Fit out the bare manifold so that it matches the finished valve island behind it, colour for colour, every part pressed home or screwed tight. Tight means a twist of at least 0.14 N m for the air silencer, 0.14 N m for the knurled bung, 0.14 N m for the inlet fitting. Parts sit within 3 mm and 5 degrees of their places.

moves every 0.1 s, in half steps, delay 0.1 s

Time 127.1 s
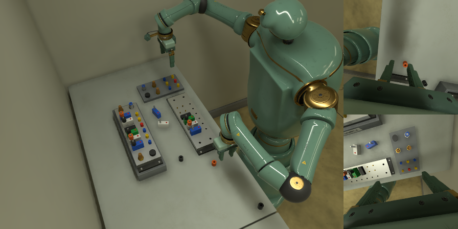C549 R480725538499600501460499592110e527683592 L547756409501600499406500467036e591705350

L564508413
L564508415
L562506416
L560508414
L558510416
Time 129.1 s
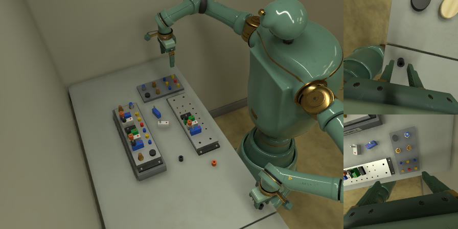C549 R480725538499600501460499592110e527683592 L575775370501600498406501467036e634691345

L502520500
L500518500
L500514500
hold
hold
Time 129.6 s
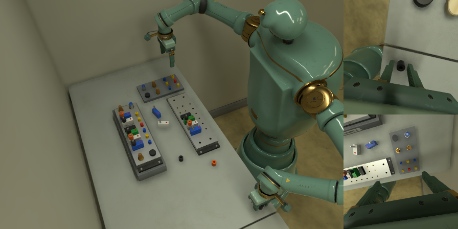C549 R480725537499600501460499592110e527683592 L575779370501600498406501467036e633693345

hold
L500500500500500500464
hold
hold
hold
hold
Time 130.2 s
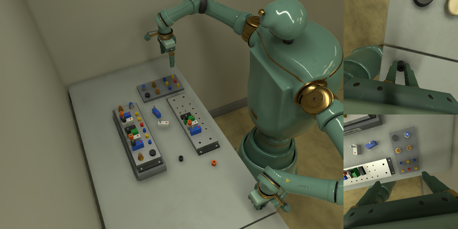C549 R480725538499600501460499592110e527683592 L575779370501600498406501467020e633693345

hold
L502492500
L502484500
L500474500
L500466500
L500456500
L500446500
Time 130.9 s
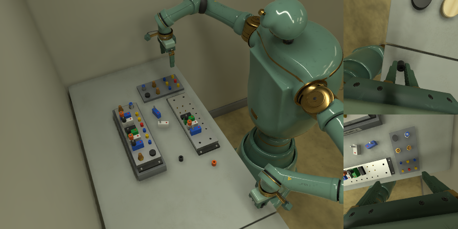C549 R480725538499600501460499592110e527683592 L575774370501600498406501467020e635691345

L500432500
L500424504
L489424520
L474432539
L455452562
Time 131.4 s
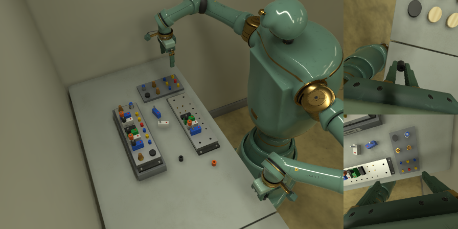C549 R481725538499600501460499592110e527683592 L574757371501600498406500467020e638686346

L445476580
L438492588e378554495
L438496588e376548505
L438496586e377540515
L438498586
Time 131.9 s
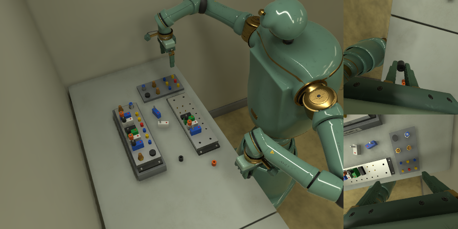C549 R480725537499600501460499592110e527683592 L559750393502600498406501467020e606700345

L438498586
L438498586
L440498584
L443498582
L445498582
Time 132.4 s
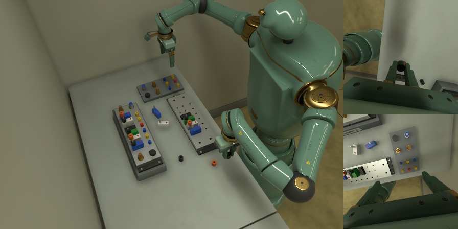C549 R480725538499600501460499592110e527683592 L543750415502600498406501467020e577704357

L447500582
L445500582e425508569
L441502582e431512573
L439502582e437508577
L441500580e445504578
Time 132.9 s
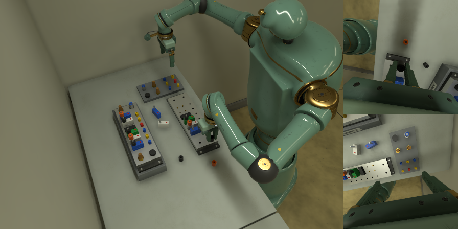C549 R480725538499600501460499592110e527683592 L528750436502600498406501467020e557705376

L447498574
L453500566
L460504554
L466508543
L477516531
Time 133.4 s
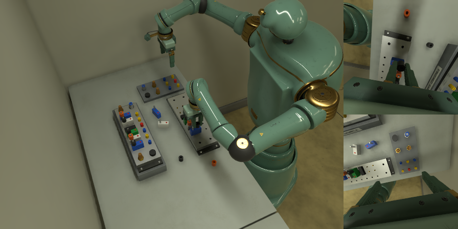C549 R480725538499600501460499592110e527682592 L515750454502600498406501467020e547705393

L485520519
L494518508
L498512502
L500506500
hold
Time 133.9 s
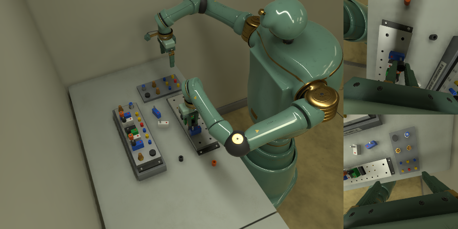C549 R480725538499600501460499592110e527682592 L512754457502600498406501467020e546707396

hold
hold
L502500498
L502502498
L502502500
L502502500
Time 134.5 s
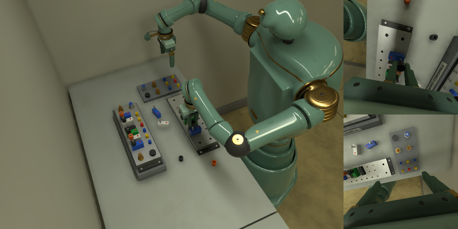C549 R480725538499600501460499592110e527682592 L512755457501600498406501467020e547708396

L502502500
L502504500
L502504500
L502504500
L502506500
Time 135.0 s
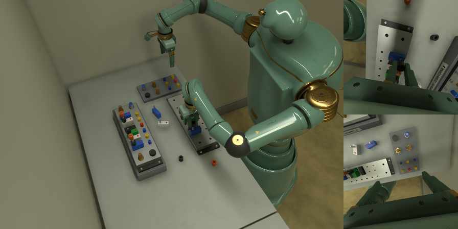C549 R480725538499600501460499592110e527682592 L512756457502600498406501467020e547709396

L500506498
L500504500
L500504500
hold
hold
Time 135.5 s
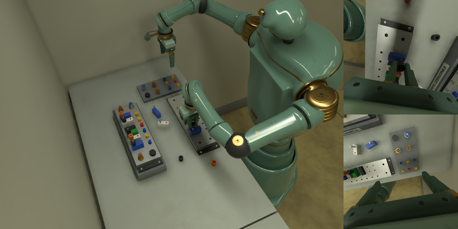C549 R480725538499600501460499592110e527682592 L512758457502600498406501467020e547710396

hold
L502502498e502510502
L502506498
L502510500
L502510500
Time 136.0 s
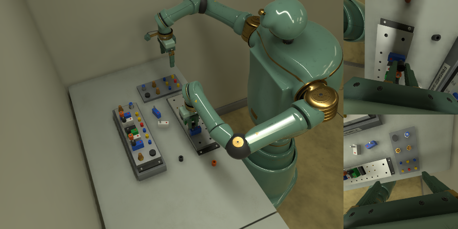C549 R480725538499600501460499592110e527683592 L512759457501600498406501467020e548712396

L502510500
L502512500
L502510500
L502508498
L502506498
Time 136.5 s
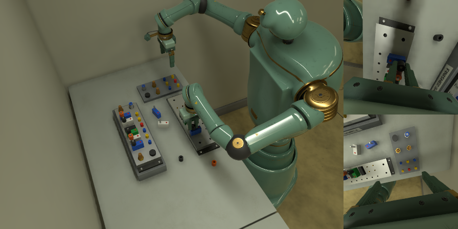C549 R480725538499600501460499592110e527683592 L512762457501600498406501467020e548713397

L502506498
L502506498
L502506498
L502506498
L502506498
